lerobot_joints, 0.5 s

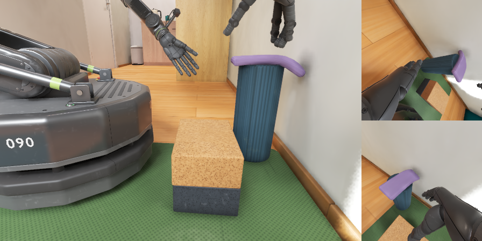R joints 49 63 -56 118 33 -42 70, 488 -204 396, -13 38 -92, 99 0 -14, 96, tips 15 -12 123, 21 106 124, 4 107 125, -12 107 122, -28 104 102. L joints 27 59 -56 106 68 -5 83, 390 146 344, 3 -97 -25, -67 -21 72, 30, tips 56 -104 75, 27 -143 97, 5 -154 102, -18 -144 98, -39 -123 86. Torso joints 8. Camera 243 -662 372, 16 93 -34, 98 -17 0
{"right_j1.pos": 49.1, "right_j2.pos": 62.7, "right_j3.pos": -56.4, "right_j4.pos": 117.7, "right_j5.pos": 32.7, "right_j6.pos": -42.4, "right_j7.pos": 69.5, "right_grip.pos": 100, "right_thumb_x.pos": 15.4, "right_thumb_y.pos": -12.3, "right_thumb_z.pos": 123.0, "right_index_x.pos": 21.0, "right_index_y.pos": 105.6, "right_index_z.pos": 124.3, "right_middle_x.pos": 4.0, "right_middle_y.pos": 106.7, "right_middle_z.pos": 125.3, "right_ring_x.pos": -12.4, "right_ring_y.pos": 106.7, "right_ring_z.pos": 121.7, "right_little_x.pos": -28.0, "right_little_y.pos": 104.4, "right_little_z.pos": 102.1, "left_j1.pos": 26.6, "left_j2.pos": 59.4, "left_j3.pos": -56.3, "left_j4.pos": 106.4, "left_j5.pos": 68.5, "left_j6.pos": -5.0, "left_j7.pos": 82.9, "left_grip.pos": 31, "left_thumb_x.pos": 55.5, "left_thumb_y.pos": -103.7, "left_thumb_z.pos": 74.8, "left_index_x.pos": 27.0, "left_index_y.pos": -143.1, "left_index_z.pos": 96.9, "left_middle_x.pos": 4.8, "left_middle_y.pos": -153.5, "left_middle_z.pos": 102.0, "left_ring_x.pos": -17.6, "left_ring_y.pos": -144.4, "left_ring_z.pos": 97.8, "left_little_x.pos": -39.4, "left_little_y.pos": -122.5, "left_little_z.pos": 85.8, "t1.pos": 7.7}

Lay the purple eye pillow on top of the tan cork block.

{"right_j1.pos": 57.0, "right_j2.pos": 57.3, "right_j3.pos": -61.6, "right_j4.pos": 115.9, "right_j5.pos": 30.7, "right_j6.pos": -44.2, "right_j7.pos": 51.3, "right_grip.pos": 100, "right_thumb_x.pos": 15.6, "right_thumb_y.pos": -11.8, "right_thumb_z.pos": 122.5, "right_index_x.pos": 21.2, "right_index_y.pos": 105.7, "right_index_z.pos": 124.1, "right_middle_x.pos": 3.9, "right_middle_y.pos": 106.2, "right_middle_z.pos": 125.2, "right_ring_x.pos": -12.3, "right_ring_y.pos": 106.5, "right_ring_z.pos": 121.8, "right_little_x.pos": -28.7, "right_little_y.pos": 104.6, "right_little_z.pos": 101.6, "left_j1.pos": 26.8, "left_j2.pos": 59.6, "left_j3.pos": -56.7, "left_j4.pos": 106.4, "left_j5.pos": 68.7, "left_j6.pos": -4.8, "left_j7.pos": 82.8, "left_grip.pos": 30, "left_thumb_x.pos": 55.9, "left_thumb_y.pos": -103.8, "left_thumb_z.pos": 74.5, "left_index_x.pos": 26.2, "left_index_y.pos": -142.8, "left_index_z.pos": 96.9, "left_middle_x.pos": 4.7, "left_middle_y.pos": -153.5, "left_middle_z.pos": 102.1, "left_ring_x.pos": -17.5, "left_ring_y.pos": -143.8, "left_ring_z.pos": 98.4, "left_little_x.pos": -39.5, "left_little_y.pos": -122.4, "left_little_z.pos": 85.9, "t1.pos": 7.7}
